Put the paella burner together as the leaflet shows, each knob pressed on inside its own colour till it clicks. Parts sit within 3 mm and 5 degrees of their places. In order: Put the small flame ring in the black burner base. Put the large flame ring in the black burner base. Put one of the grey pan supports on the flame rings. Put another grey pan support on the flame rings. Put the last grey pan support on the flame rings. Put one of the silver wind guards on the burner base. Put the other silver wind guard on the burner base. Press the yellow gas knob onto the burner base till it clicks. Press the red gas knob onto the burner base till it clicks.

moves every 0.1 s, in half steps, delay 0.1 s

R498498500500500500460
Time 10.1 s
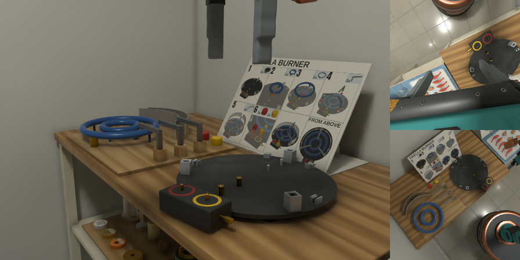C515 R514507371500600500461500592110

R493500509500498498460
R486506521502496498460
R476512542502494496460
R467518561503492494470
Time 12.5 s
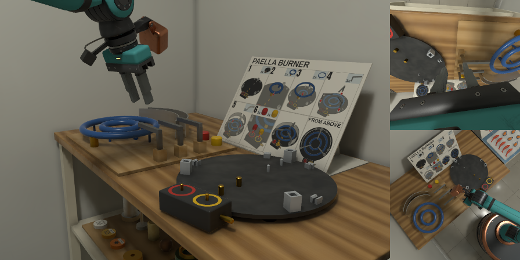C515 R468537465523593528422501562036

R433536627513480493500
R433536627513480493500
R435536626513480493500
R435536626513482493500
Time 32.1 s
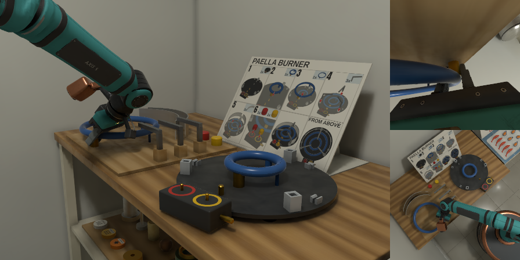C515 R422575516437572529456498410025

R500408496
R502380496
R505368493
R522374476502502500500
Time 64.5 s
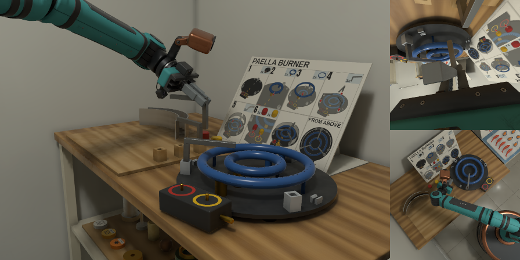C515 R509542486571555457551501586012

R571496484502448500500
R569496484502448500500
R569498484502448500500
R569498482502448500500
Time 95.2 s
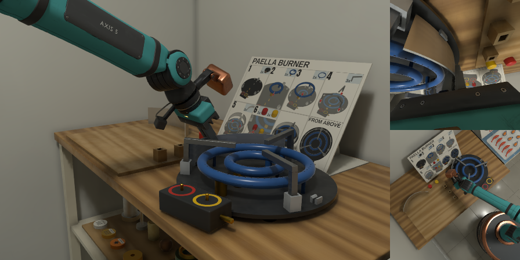C515 R513567477547582533442501582003

R498498498500498500500
R498498498
hold
hold
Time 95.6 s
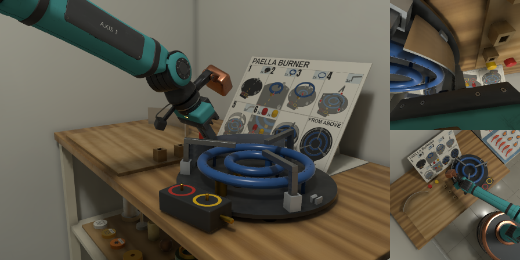C515 R512567477547582533442501581003

R500498498500500500513
hold
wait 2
R498494498
R498480498
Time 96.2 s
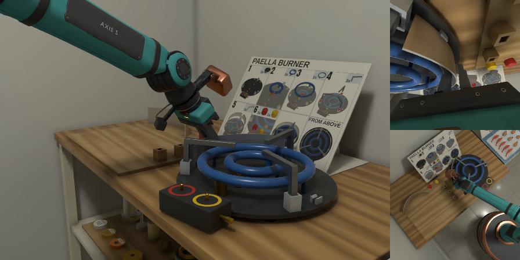C515 R513567477547582533442501581016

R498462498
R498438502500498500500
R495424512502494500500
R487438539504482498500
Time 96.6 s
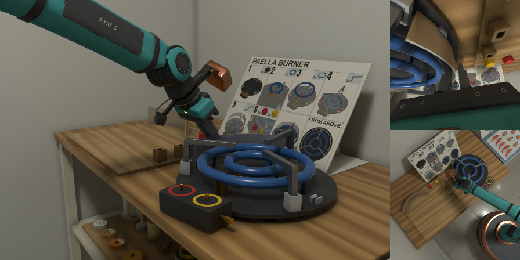C515 R512561478547582533441501581016

R480460568506468495500
R472482591507456493500
R469492603507452493500
R467494605509450493500
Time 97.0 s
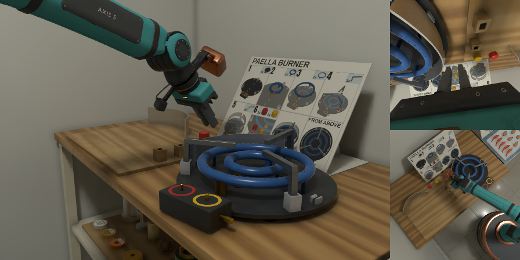C515 R510555486543581541431500572016

R465496608509450493500
R465494608512448495500
R463494608512448495500
R465494606512448497500
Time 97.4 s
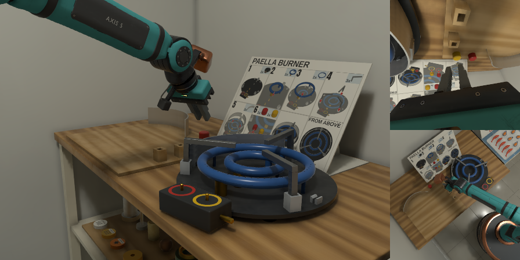C515 R504555506531577556412501548016

R463494606512448497500
R463494606512448497500
R461494606512448499500
R461494604514448499500
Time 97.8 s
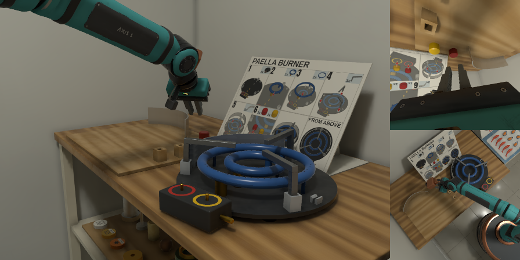C515 R500554520518574565403501525016

R461496604514448501500
R463494602514448501500
R463494602512448503500
R461494600512448503500
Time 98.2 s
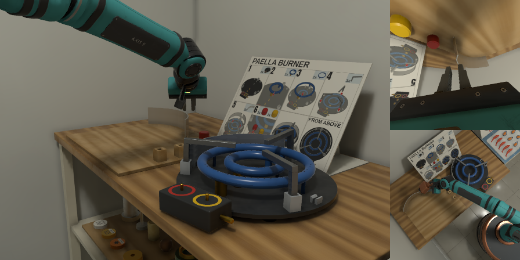C515 R493554539496569573400501494016

R461496600512450503500
R461496600512448505500
R461494600510448505500
R461494598510448505500
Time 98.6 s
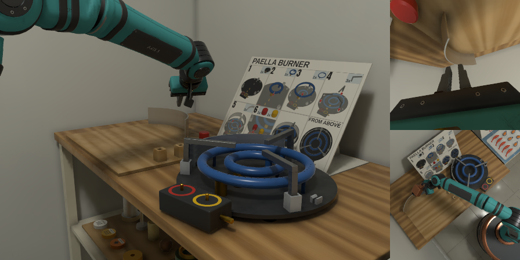C515 R488554553478565573405501470016

R460494596510450505500
R462494594511450507500
R464496590509452507500
R469504577509456507500
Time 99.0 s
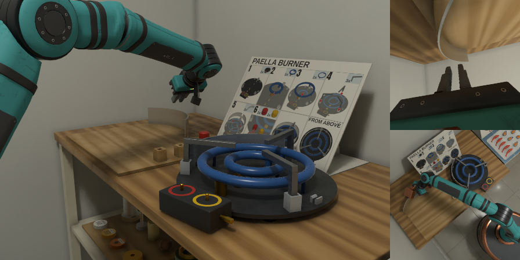C515 R482553569457560567416501445016

R474514563507464507500
R482524542505476506500
R488530523502486504500
R495522509
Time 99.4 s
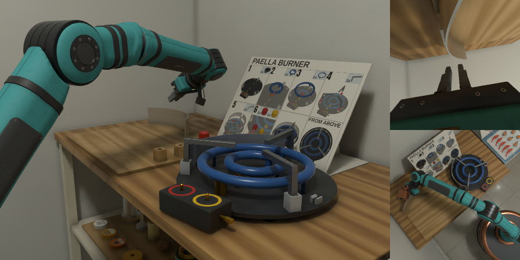C515 R478555581441557558430500429016

R496512500
hold
hold
hold
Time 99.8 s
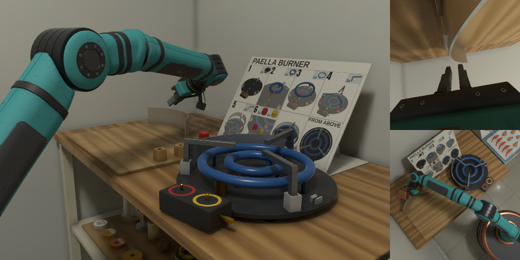C515 R477558582439556557432500427016

R500508498
R500520498
R500532498
R498538498
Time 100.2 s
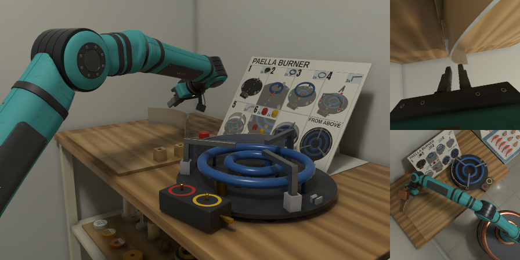C515 R477561582439556557432500427016

R498536498
R498530498
R498520496
hold
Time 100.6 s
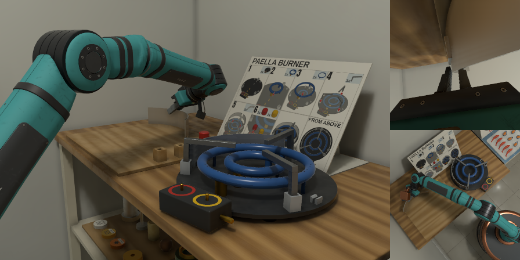C515 R477567582439556557432500427016

hold
R500496498
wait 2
R500496498500500500484
hold
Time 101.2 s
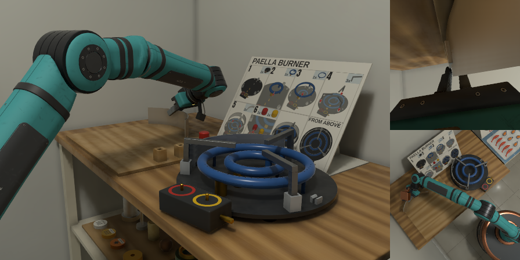C515 R477568582439556557432500427016

hold
hold
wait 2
R498480496
R498460496
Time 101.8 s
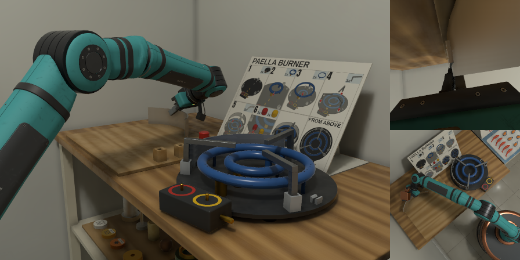C515 R477567582439556557432500427004

R498434496
R500412498
R500390498
R502372496
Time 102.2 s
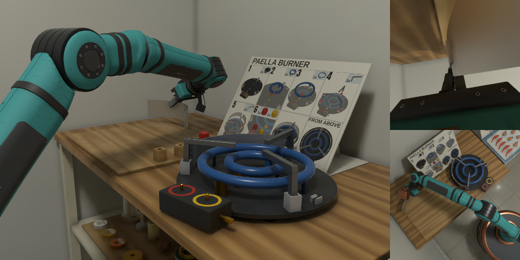C515 R477556582439556556432500427004

R509366483502502500500
R521372464502506500500
R542402436502510500500
R560434410500516500500
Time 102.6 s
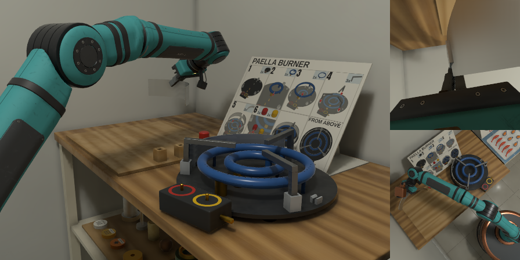C515 R480537578441556558430500429004

R575466391500520500500
R580484384500520500500
R584492380500522498500
R584496380498520498500
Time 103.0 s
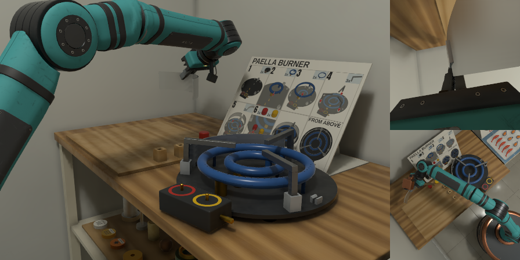C515 R492533561447555565423500437004

R583496378498522498500
R583496378498522500500
R583498378500522500500
R584496380500522500500
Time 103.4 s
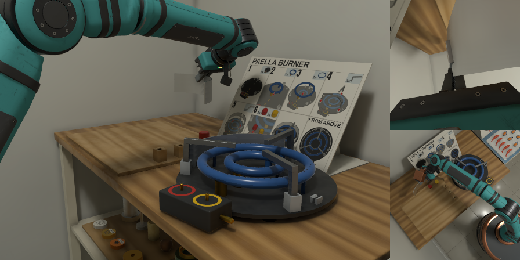C515 R504533544454555570417500445004

R582496380500520500500
R584496380498520500500
R583496378498520498500
R583498378498522498500
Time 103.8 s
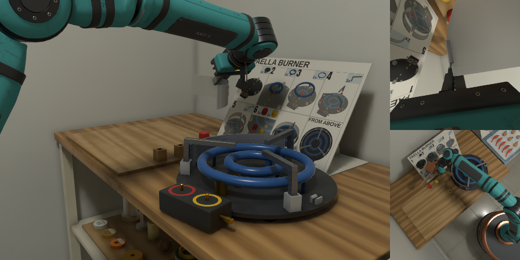C515 R517533525462555574411500455004

R583496378500522498500
R583496378500522500500
R583498378498522500500
R583498378498522500500
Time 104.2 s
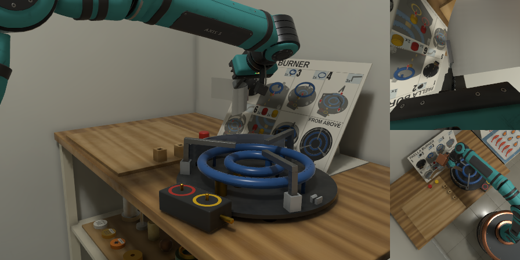C515 R532533504473555579406500467004

R584498380498522500500
R586496380500522500500
R583496378500522500500
R583498378500522500500
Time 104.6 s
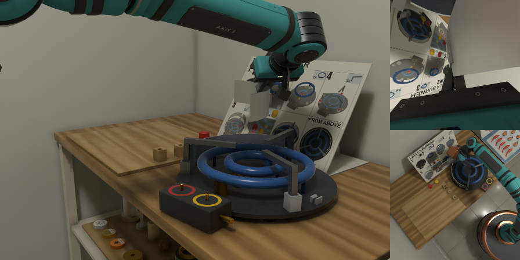C515 R544533487481555581403500477004

R583498378500522500500
R584498380498520500500
R584498380498520498500
R584502380498520498500
